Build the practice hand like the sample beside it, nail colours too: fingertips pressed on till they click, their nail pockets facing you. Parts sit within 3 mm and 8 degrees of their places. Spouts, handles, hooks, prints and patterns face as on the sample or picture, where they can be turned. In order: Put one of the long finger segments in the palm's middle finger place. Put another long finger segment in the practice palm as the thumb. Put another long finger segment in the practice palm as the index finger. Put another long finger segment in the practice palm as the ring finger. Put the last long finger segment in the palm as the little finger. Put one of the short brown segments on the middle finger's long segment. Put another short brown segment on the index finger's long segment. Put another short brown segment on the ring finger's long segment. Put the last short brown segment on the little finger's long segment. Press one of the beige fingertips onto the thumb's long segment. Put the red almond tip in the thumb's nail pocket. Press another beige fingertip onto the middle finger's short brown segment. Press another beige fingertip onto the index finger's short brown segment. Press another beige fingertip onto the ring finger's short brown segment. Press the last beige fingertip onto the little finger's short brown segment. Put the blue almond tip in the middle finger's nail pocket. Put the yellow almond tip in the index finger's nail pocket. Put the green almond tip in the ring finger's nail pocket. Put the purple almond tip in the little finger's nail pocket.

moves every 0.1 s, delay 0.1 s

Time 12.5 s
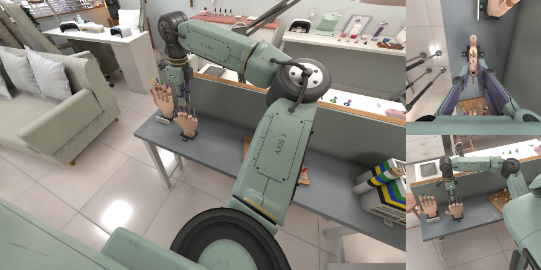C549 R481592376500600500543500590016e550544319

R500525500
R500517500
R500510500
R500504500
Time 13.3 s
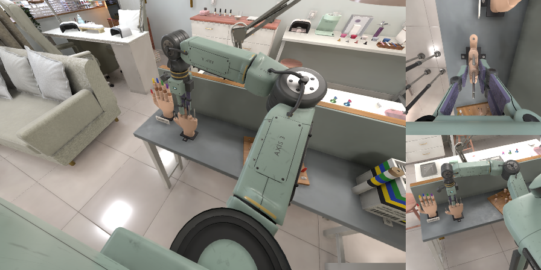C549 R481601376500600500543500590026e552549320

hold
hold
R500484500
R501469499
R506463496
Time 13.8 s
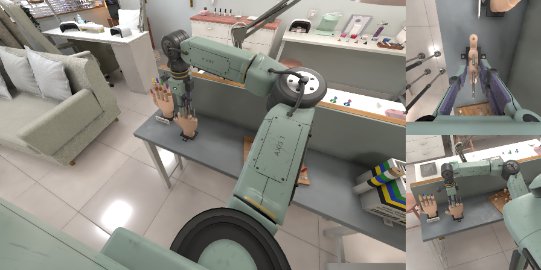C549 R481600376500600500543500590026e551548320

R516470493
R534488486499501500500
R550507479499503500500
R558519475500505500500
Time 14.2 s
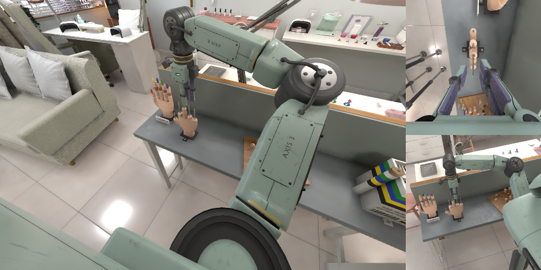C549 R488588373500600500543500590027e556543315

R559523474500506500500
R558524474499506500500
R559524474499506500500
R559524474499507500500
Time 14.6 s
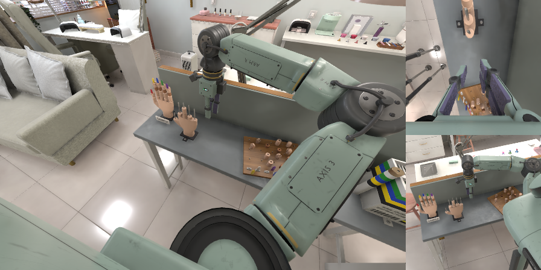C549 R512596363500600501550500587027e575547299

R558524475500507500500
R558524475500507499500
R558523475499506499500
R558524475499506500500
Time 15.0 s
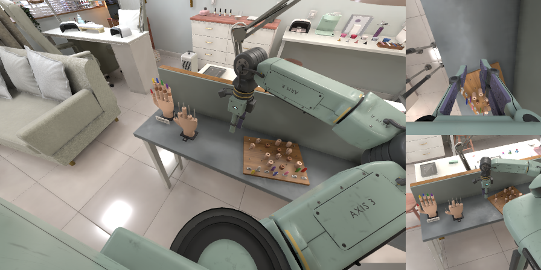C549 R536607352500600501558500581027e589554278

R556524475499506500500
R554524476500505499500
R548524479500504499500
R536522485
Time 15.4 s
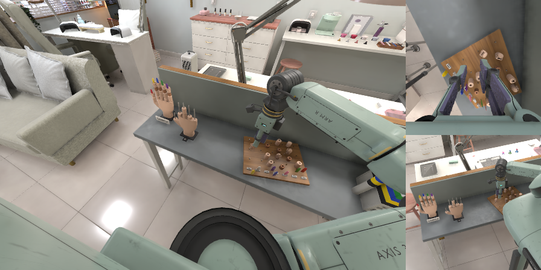C549 R560617342500600500565500576027e596561258

R522518491
R509510496
hold
hold
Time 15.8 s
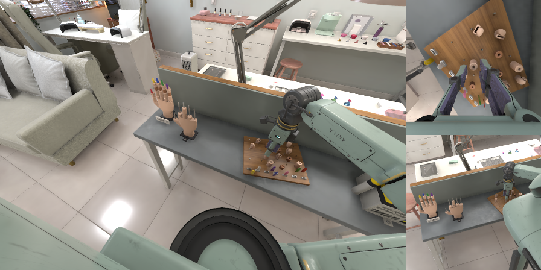C549 R571624337500600500566500575027e597565250

hold
R500505500
R500510500
R500514500
R500515500
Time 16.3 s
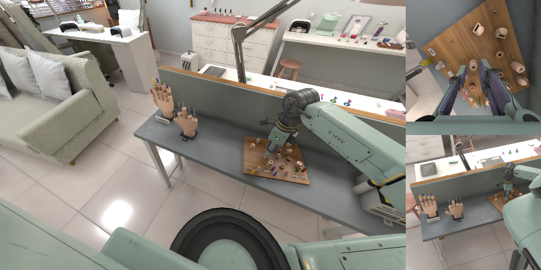C549 R571627337500600500566500575026e597567250

R500513500
R500508500500500500484
R500504500
R500502500
